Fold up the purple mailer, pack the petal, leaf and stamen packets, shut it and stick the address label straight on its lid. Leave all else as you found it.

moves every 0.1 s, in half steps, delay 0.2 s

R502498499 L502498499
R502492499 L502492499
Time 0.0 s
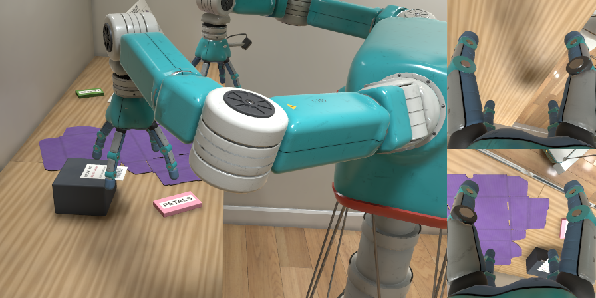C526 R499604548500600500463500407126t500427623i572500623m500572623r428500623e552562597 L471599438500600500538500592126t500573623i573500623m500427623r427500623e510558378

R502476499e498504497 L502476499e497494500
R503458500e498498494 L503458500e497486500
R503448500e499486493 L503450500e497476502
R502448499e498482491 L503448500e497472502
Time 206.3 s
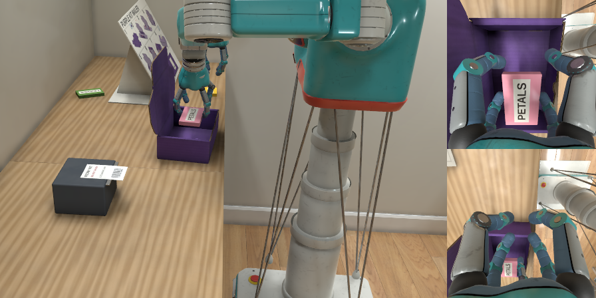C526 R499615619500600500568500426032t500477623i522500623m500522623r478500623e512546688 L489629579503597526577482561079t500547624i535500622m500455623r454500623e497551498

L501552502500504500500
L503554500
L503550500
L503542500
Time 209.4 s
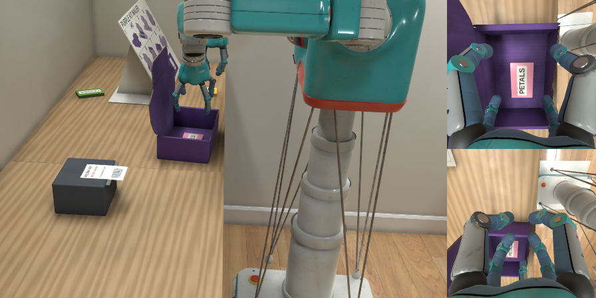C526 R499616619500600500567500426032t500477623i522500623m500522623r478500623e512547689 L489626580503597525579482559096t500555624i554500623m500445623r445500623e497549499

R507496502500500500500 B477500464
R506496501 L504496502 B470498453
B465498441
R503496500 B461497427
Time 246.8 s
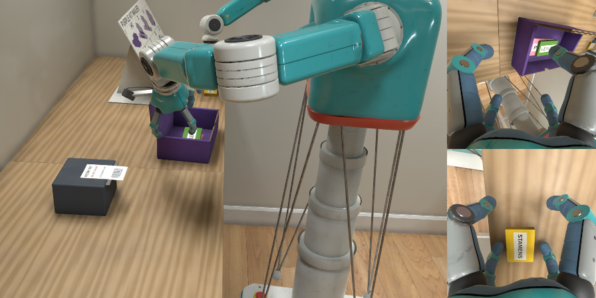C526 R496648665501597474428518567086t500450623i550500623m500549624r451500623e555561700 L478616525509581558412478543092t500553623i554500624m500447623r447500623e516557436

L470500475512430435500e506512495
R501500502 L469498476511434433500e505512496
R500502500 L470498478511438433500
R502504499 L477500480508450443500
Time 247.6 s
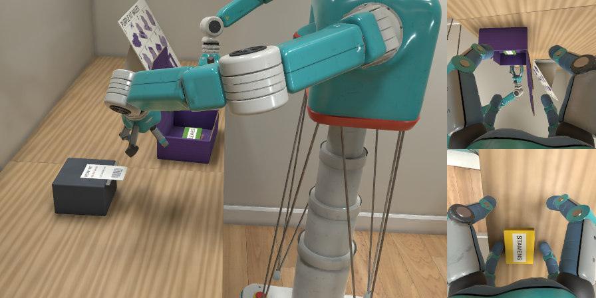C526 R496649665500597474428518567086t500450623i550500623m500549623r451500623e555561700 L466616516511562578428559464092t500553623i554500624m500447623r447500623e517560435

hold
Rm500502501r499500500
hold
L501496502
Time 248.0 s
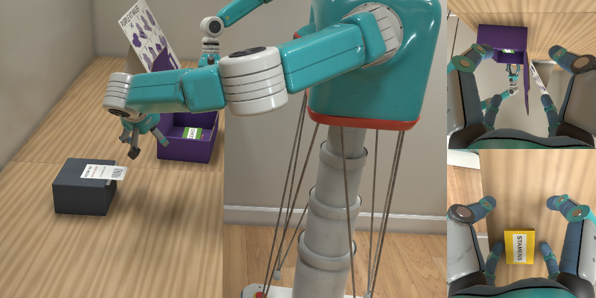C526 R496649665500597475428517567086t500450623i550500623m500549623r451500623e555561699 L466616516511562578429560463092t500553623i554500624m500447623r447500623e517560435

hold
hold
hold
R501500502t500508500i492500500m500492500r508500500
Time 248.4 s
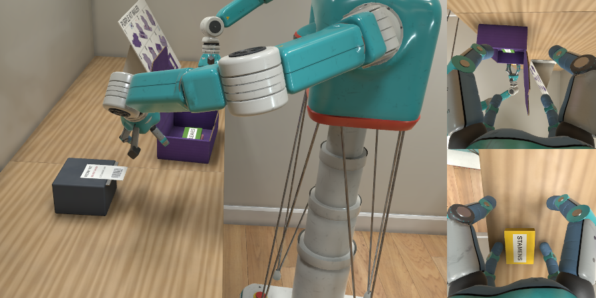C526 R496649665500597475428517567086t500450623i550500623m500549623r450500623e555561700 L466616516511562578428559463092t500553623i554500624m500447623r447500623e517560435

R502498503t500512500i488500500m500488500r511500500
R502498503i488500500m500488500r511500500
R502498503t500501500i497500500m500497500r503500500
R501498504t500505499i492500499m500492499r509500499
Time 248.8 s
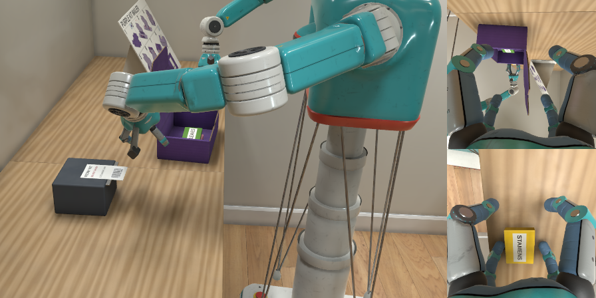C526 R496649665500597474428518567070t500459623i542500623m500542623r457500624e555561700 L466616516511562578428559463092t500553623i554500624m500447623r447500623e517560435

R501498504t500507499i490500498m500489498r511500498
Ri490500498
R501496502t500505499i493500499m500489498r511500498
R501488502t500498500i505500501m500498500r503500500
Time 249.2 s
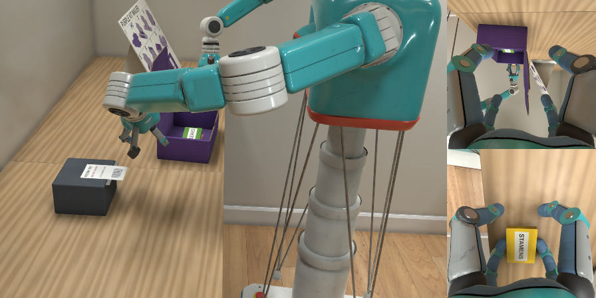C526 R496649666501597474428518567059t500465623i533500622m500538623r462500623e556562700 L466616516511562578428559463092t500553623i554500624m500447623r447500623e517560435

R500478503t500497501
R499468506m500497500r504500500
R502460509
R502460509m500495500r505500499
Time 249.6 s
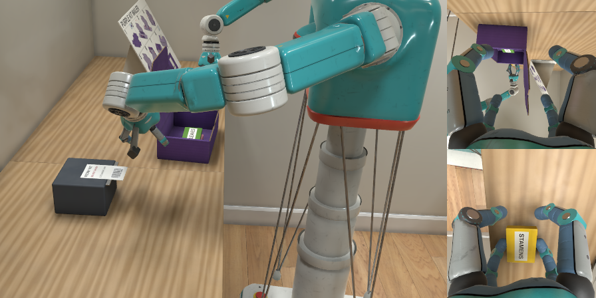C526 R496647667501597474428519567060t500465623i534500623m500539623r461500624e556559700 L466616516511562578428559463092t500553623i554500624m500447623r447500623e517560435

R502466509r506500499
R501478504m500494500
Rm500493499r506500499
Rr507500499
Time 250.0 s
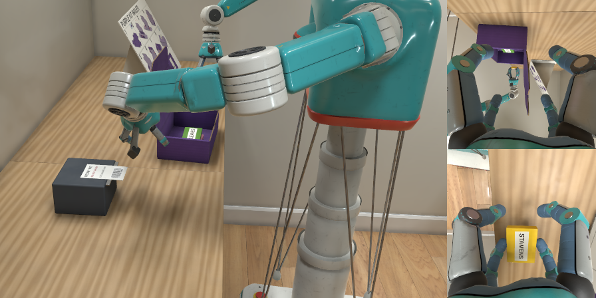C526 R496639669500597474428518567061t500464623i536500623m500539624r462500623e558556701 L466616516511562578428559463092t500553623i554500624m500447623r447500623e517560435

Rm500493499
R502498496m500492499r508500499
R499494473500498503500m500492498
R496488447499496506500r509500498
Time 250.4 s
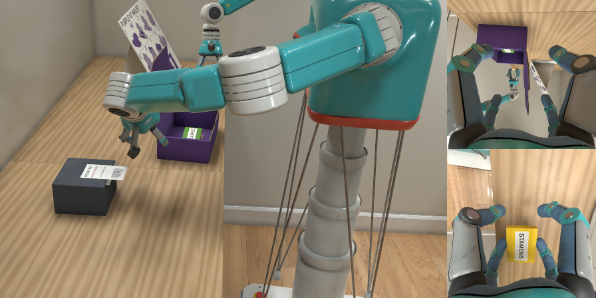C526 R496639669500597474428518567060t500464623i536500623m500538624r462500624e558556701 L466616516511562578428559463092t500553623i554500624m500447623r447500623e517560435

R495482422498494507500m500491498
R494480405496492508500e472498487
R492480399497494510500r510500498e462496481
R492480399498496507500m500490498e461504480
